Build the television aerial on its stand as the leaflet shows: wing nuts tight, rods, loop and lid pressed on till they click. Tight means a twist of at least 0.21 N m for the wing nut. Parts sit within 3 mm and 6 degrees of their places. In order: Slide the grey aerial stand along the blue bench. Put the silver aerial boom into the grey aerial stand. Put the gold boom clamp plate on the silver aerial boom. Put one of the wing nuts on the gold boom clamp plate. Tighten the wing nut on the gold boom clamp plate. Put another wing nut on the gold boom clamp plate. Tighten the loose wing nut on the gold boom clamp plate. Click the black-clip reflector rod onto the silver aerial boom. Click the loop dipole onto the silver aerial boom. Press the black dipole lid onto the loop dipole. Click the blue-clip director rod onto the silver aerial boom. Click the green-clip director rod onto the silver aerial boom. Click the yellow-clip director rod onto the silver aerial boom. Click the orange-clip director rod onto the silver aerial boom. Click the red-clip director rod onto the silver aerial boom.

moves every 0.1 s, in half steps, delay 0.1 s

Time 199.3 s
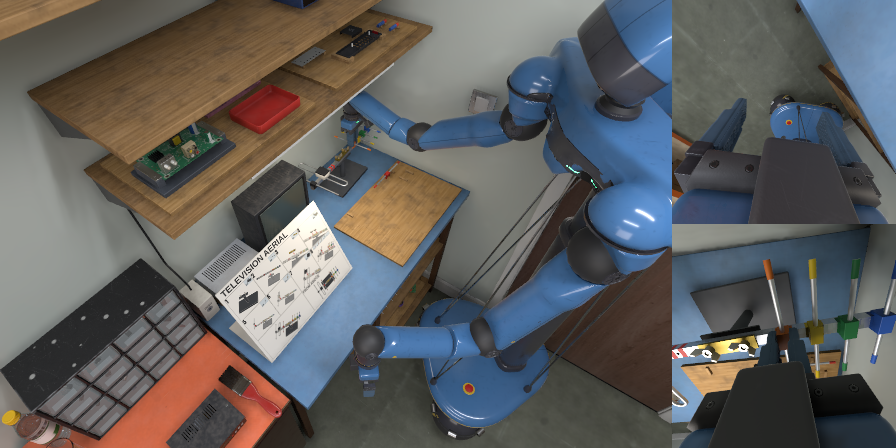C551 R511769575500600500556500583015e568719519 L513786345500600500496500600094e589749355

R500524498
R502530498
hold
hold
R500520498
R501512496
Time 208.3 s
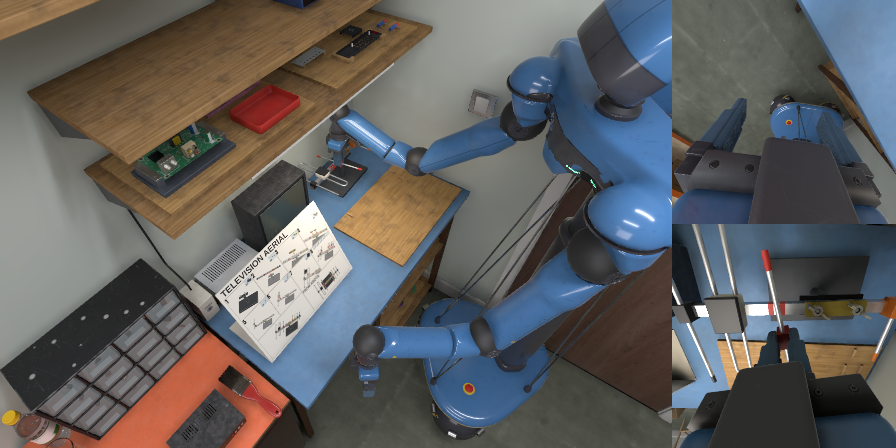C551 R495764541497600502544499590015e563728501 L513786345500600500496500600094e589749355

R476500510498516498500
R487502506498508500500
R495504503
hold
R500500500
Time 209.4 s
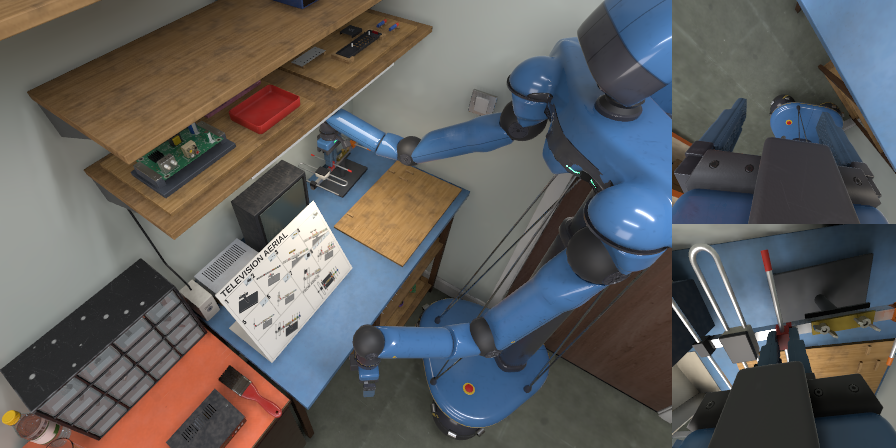C551 R489767543500600500556500583015e558720504 L513786345500600500496500600094e589749355

R500514500
R500516500
R500516500
R500518500
R500524500
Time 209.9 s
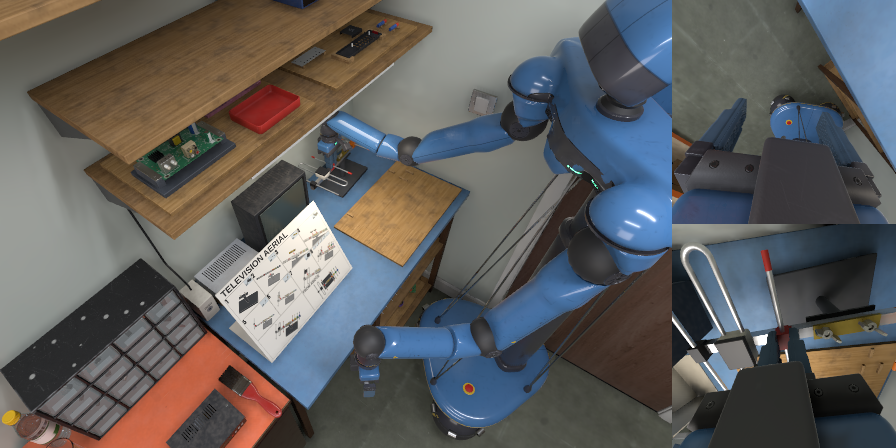C551 R489769543499600500556500583015e558721504 L513786345500600500496500600094e589749355

R500528500
R500528500
hold
hold
R500518500
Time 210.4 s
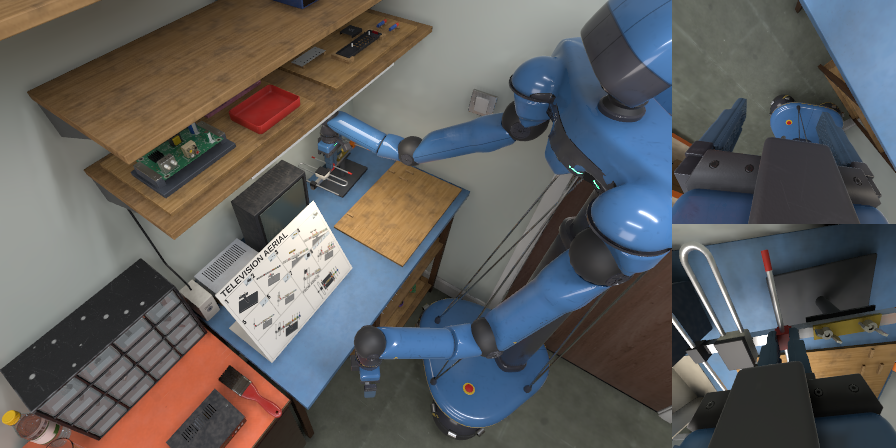C551 R489769543499600500556500583015e558720504 L514786344500600500496500600094e589749355

R500510500
R500502500
R500494500
hold
hold
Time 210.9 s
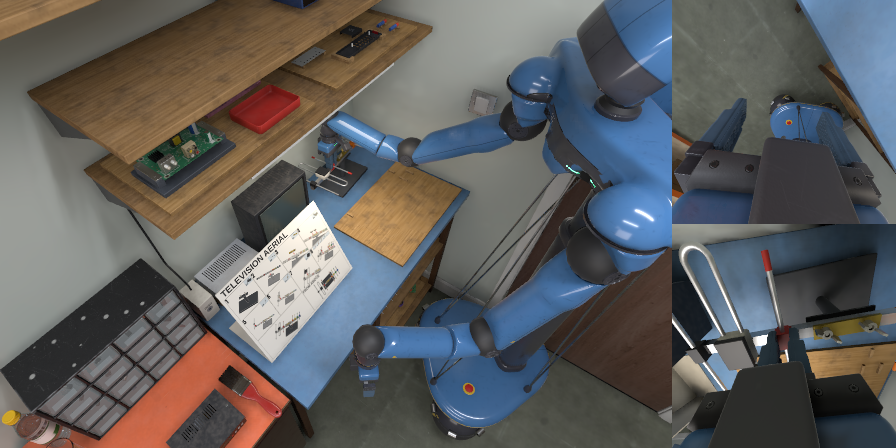C551 R489769543500600500556500583015e558721504 L513786345500600500496500600094e589749355

hold
R500496500
R500500500500500500511
hold
hold
hold
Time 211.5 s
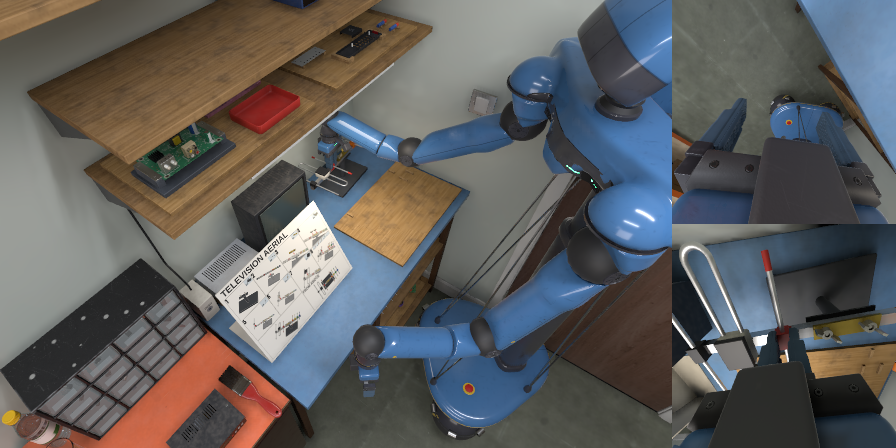C551 R489769543500600500556500583015e558721504 L513786345500600500496500600094e589749355

hold
hold
hold
hold
R504486499502500502500
R509472495505500509500
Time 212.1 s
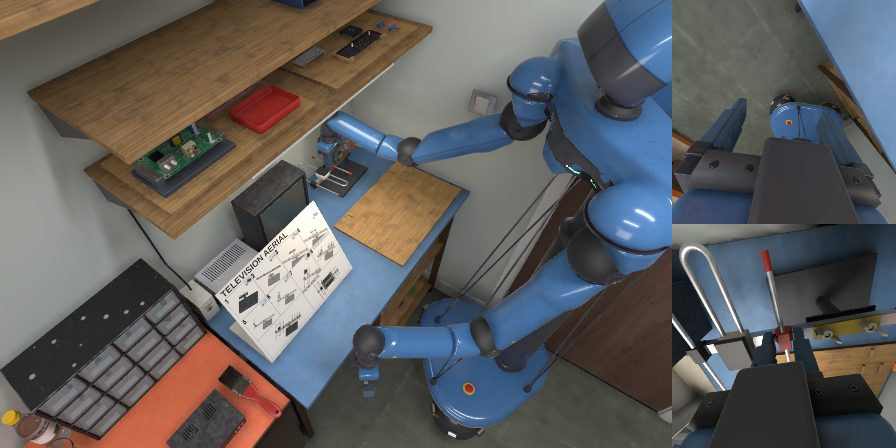C551 R489768543499600500556500583026e558722503 L513786345500600500496500600094e589749355

R525468486510500516500
R541468474513500520524
R557472465512500524500
R570478455514500527500
R578488448513500522500
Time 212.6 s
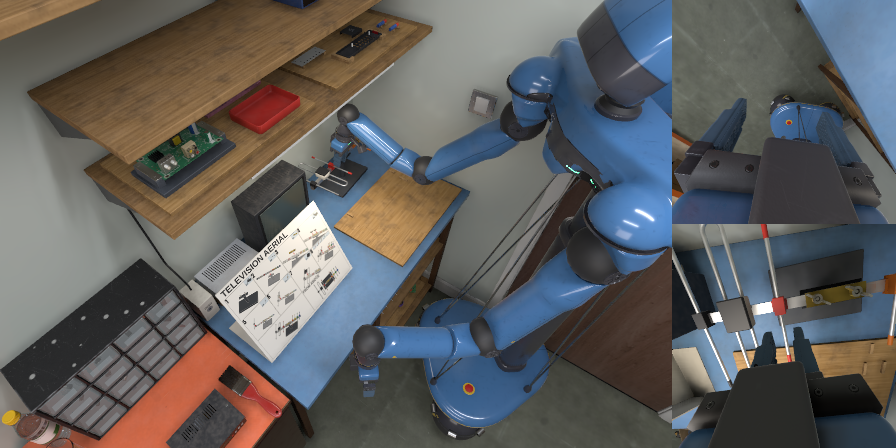C551 R499760537481598510556502583026e570736496 L513786345500600500496500600094e589749355

R580494444508500513500
R582498445503500509500
R580500442503500507500
R576500446503500507500
R571500449501498506500
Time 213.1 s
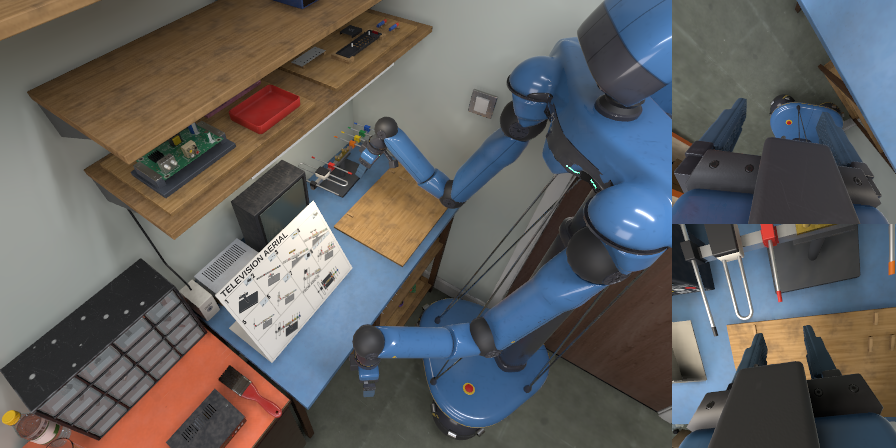C551 R523759520468593517556504583050e597753480 L513786345500600500496500600094e589749355

R557500461501498504500
R539502474500500502500
R521502485
hold
hold
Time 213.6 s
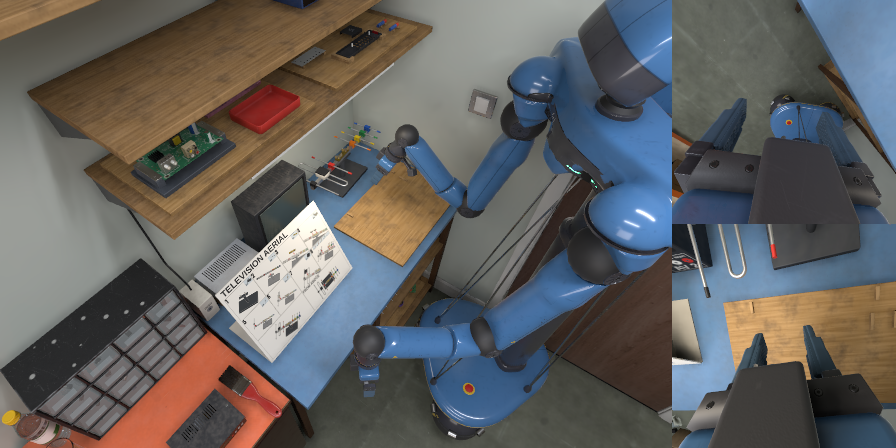C551 R532759513466592517555505583050e607755475 L513786345500600500496500600094e589749355

hold
R502500500
hold
hold
hold
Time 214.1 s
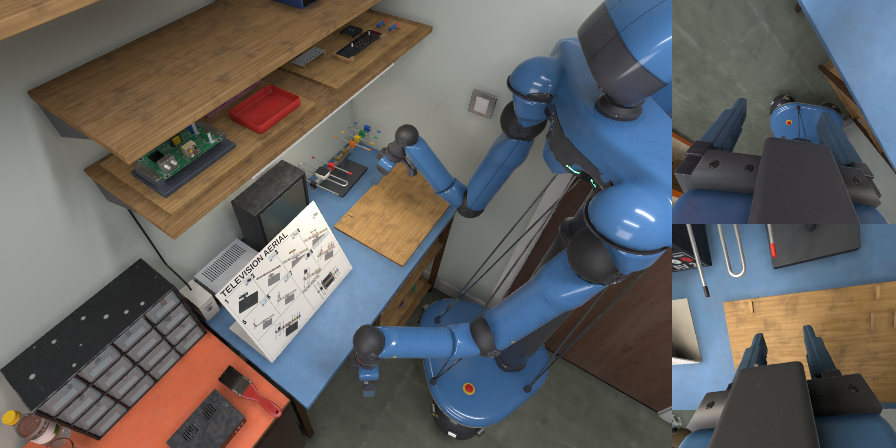C551 R532759513466592517555505583050e607755475 L513786345500600500496500600094e589749355

hold
hold
hold
hold
hold
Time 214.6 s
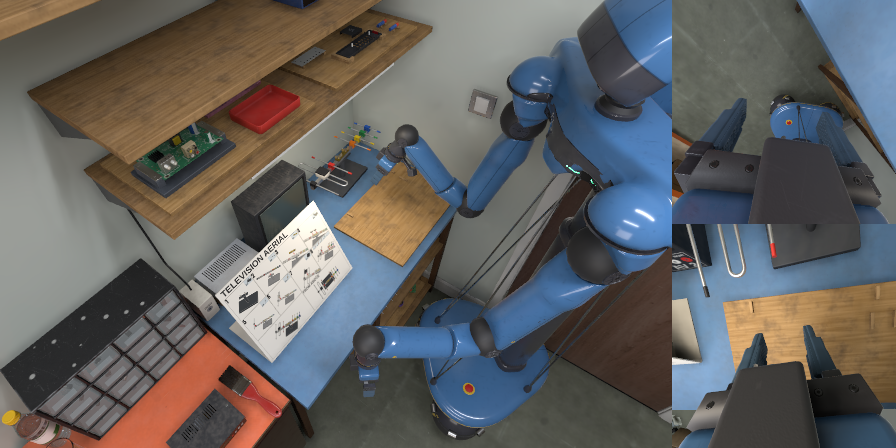C551 R532759513466592517555505583050e607755475 L513786345500600500496500600094e589749355

hold
hold
hold
hold
hold
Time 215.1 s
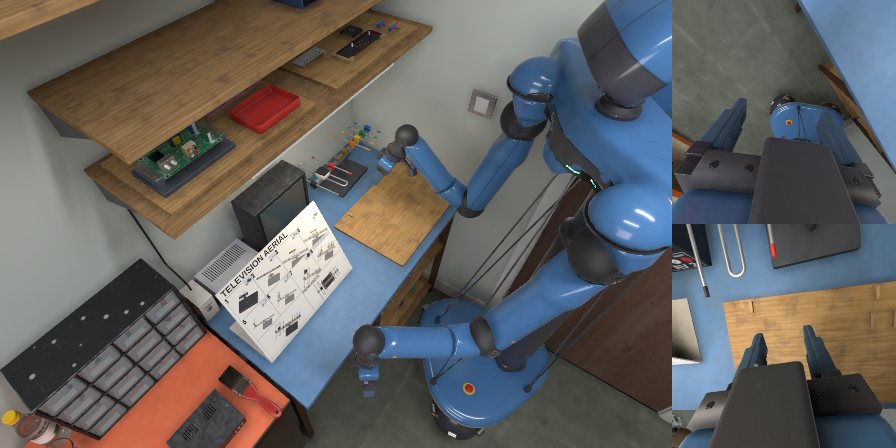C551 R532759513466592517555505583050e607755475 L513786345500600500496500600094e589749355

done
